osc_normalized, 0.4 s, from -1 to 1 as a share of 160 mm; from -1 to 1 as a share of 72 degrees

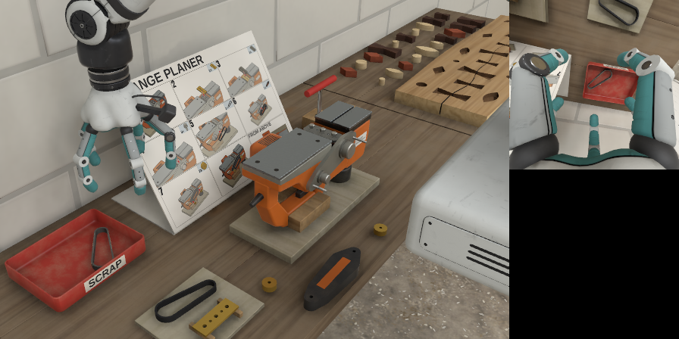R 653 202 201, -2 -2 -100, 66 75 -3, 119, tips 0 -71 147, 63 -21 147, 39 53 147, -39 53 147, -63 -20 147. Base. Camera -1 673 698, 53 -65 -54, -78 -63 0

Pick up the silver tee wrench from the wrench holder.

[-0.258, -0.293, 0.388, 0.003, -0.008, -0.054, -0.12, 0.000, 0.071, 0.000, -0.081, 0.024, 0.000, -0.050, -0.068, 0.000, 0.052, -0.067, 0.000, 0.081, 0.021, 0.000, 0.000, 0.000, 0.000]
